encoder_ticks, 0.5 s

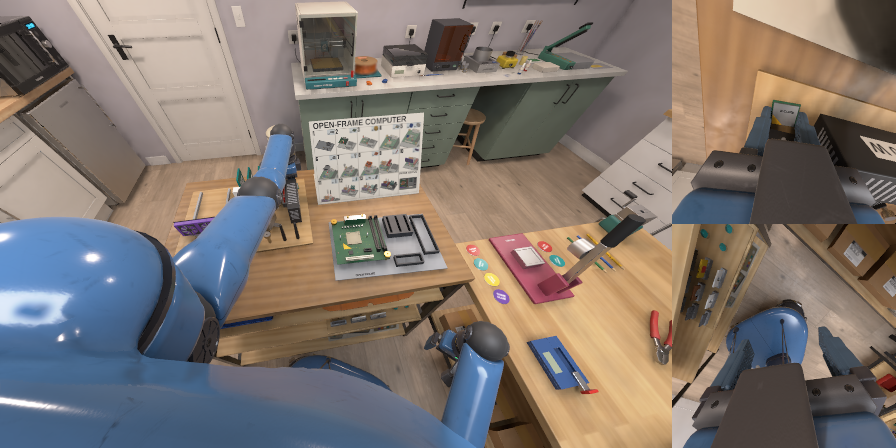R joints 6 -20 132 0 -112 9, 300 -240 761, 0 0 -100, -26 -97 0, 94. L joints 20 63 29 0 -92 -73, 699 438 871, 0 0 -100, -81 -59 0, 36. Torso joints 590. Base. Head 20 52. Camera 101 26 1509, 58 21 -79, 34 -94 0
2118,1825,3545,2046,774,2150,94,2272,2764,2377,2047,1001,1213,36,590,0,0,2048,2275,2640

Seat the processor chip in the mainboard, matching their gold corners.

2119,1820,3540,2046,784,2149,94,2272,2762,2372,2047,1007,1213,0,602,0,0,2048,2274,2641
